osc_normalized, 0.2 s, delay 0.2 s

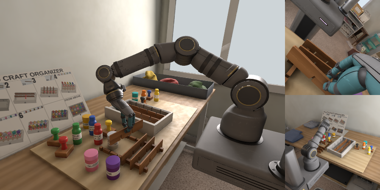R 424 201 100, 0 0 -100, -98 20 0, 0, tips 13 34 104, 19 45 104, 2 46 105. Base. Camera 100 642 421, 48 -81 -32, -85 -52 4

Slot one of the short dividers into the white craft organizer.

[0.048, -0.068, 0.054, -0.002, 0.002, -0.225, 0.99, 0.000, 0.000, 0.000, 0.000, 0.000, 0.000, 0.000, 0.000, 0.000, 0.000, 0.000, 0.000]
